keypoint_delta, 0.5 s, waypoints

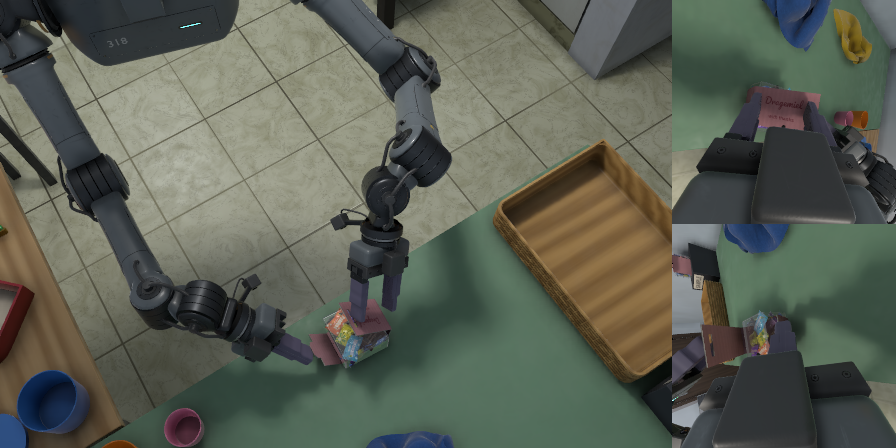R -94 1155 270, 77 58 -25, -64 69 -34, 0. L 28 1090 334, -9 70 -71, -76 -51 -41, 61. Base. Camera 1219, -3 91 41, 100 3 0

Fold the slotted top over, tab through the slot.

R522501512506494503501501500 L462520480500499500500499500 B500500500
